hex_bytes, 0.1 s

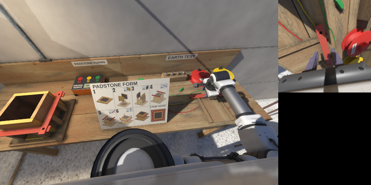R 457 556 418, 28 92 29, -10 -27 96, 41. Base. Camera 647, 0 80 60, 100 0 0

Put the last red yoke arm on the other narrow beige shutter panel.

7E07FE85E800800800A13800800800
